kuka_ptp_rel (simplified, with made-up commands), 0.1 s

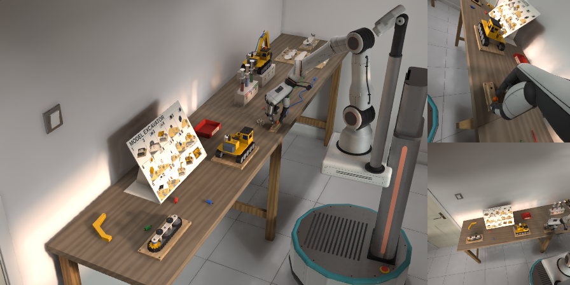R joints 29 2 130 35 57 -123, 473 -76 39, -1 -1 -100, 71 71 -1, 11, tips 22 43 177, 22 88 179, 9 61 105, -14 57 93, -31 56 85. Torso joints 426. Base. Camera -134 2365 1447, 31 -79 -53, -93 -37 0

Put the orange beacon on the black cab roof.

GRIP(4.1)
SET_thumb({thumb_x -0.4, thumb_y 1.9, thumb_z 0.1})
